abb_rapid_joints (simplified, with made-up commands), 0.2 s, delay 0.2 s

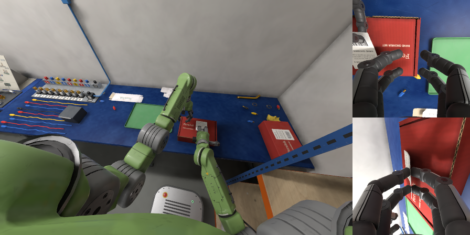R joints -31 -37 38 103 131 64 19, 499 -67 117, 84 2 -54, -54 -1 -84, 0, tips 18 -7 145, 18 5 146, -18 6 146, -18 -6 146. L joints -16 15 62 30 118 154 43, 544 58 155, -14 0 -99, -3 100 0, 29, tips 18 23 146, 18 -22 147, -18 -23 146, -18 22 147. Torso joints 709. Base. Head 11 54. Camera 104 15 766, 58 12 -81, 20 -98 0
T_ROB_R: MoveAbsJ [-31.4,-37.4,38.3,103.1,131.3,63.8,19.3], v10, fine, tool0;
T_ROB_R: g_MoveTo 0.0;
T_ROB_R: Set_thumb [18.3,-7.0,145.5];
T_ROB_R: Set_index [18.4,4.8,145.7];
T_ROB_R: Set_middle [-18.4,5.5,146.0];
T_ROB_R: Set_ring [-18.4,-6.2,146.4];
T_ROB_L: MoveAbsJ [-15.6,14.9,62.2,30.1,117.7,153.5,43.2], v10, fine, tool0;
T_ROB_L: g_MoveTo 29.1;
T_ROB_L: Set_thumb [18.5,22.6,146.5];
T_ROB_L: Set_index [18.4,-22.4,146.6];
T_ROB_L: Set_middle [-18.4,-23.1,146.5];
T_ROB_L: Set_ring [-18.4,22.4,146.6];
Set_torso [708.9];
Set_base [0.0,0.0,0.0];
Set_head [11.4,53.8];

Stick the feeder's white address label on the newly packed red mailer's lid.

T_ROB_R: MoveAbsJ [-30.5,-37.4,41.2,101.4,134.1,70.3,13.5], v60, fine, tool0;
T_ROB_R: Set_thumb [18.3,1.4,141.6];
T_ROB_R: Set_index [18.4,-3.7,142.1];
T_ROB_R: Set_middle [-18.4,-5.3,141.0];
T_ROB_R: Set_ring [-18.4,7.5,139.6];
T_ROB_L: MoveAbsJ [-22.5,31.6,43.1,26.5,127.6,143.8,58.0], v400, fine, tool0;
T_ROB_L: g_MoveTo 29.5;
T_ROB_L: Set_thumb [18.5,22.9,146.6];
T_ROB_L: Set_index [18.4,-22.8,146.7];
T_ROB_L: Set_middle [-18.4,-23.5,146.6];
T_ROB_L: Set_ring [-18.4,22.7,146.7];
Set_torso [705.7];
